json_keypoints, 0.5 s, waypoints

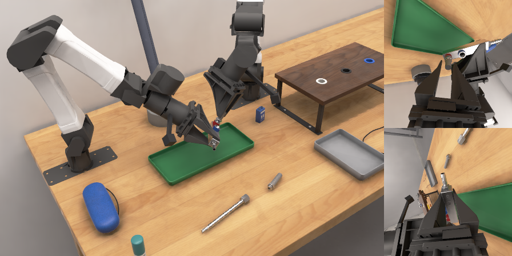R 302 -14 107, 53 64 -56, -17 -57 -81, 22. L 242 58 130, -17 -56 -81, 44 -78 45, 27. Camera 997 -481 767, -70 41 -59, 54 84 -5
{"right": {"points": [237.7, -90.8, 174.0, 305.0, -2.5, 123.8, 298.1, -26.2, 90.3]}, "left": {"points": [262.4, 126.0, 227.0, 252.1, 40.2, 140.5, 231.4, 76.4, 119.6]}}

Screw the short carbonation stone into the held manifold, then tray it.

{"right": {"points": [237.5, -90.6, 173.9, 303.9, -5.3, 119.6, 298.7, -23.2, 94.2]}, "left": {"points": [261.0, 126.0, 225.0, 262.4, 52.7, 127.2, 217.8, 66.3, 127.4]}}
